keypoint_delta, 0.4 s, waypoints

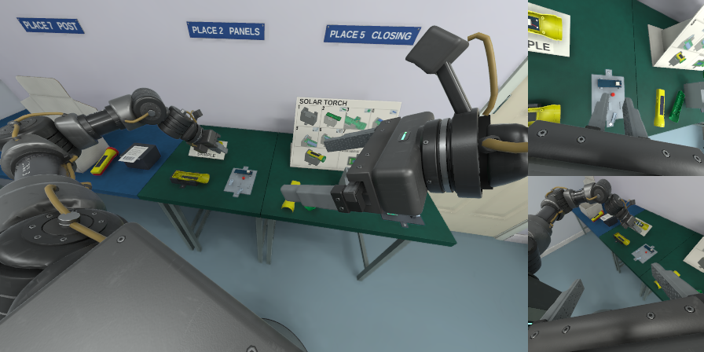R 72 175 193, -63 57 53, 62 -4 78, 110. L -167 446 583, 47 79 39, 86 -33 -39, 24. Camera 1424, 0 71 70, 100 0 0

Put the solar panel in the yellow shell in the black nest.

R501500500499500499499500500 L641553567413537523402510504
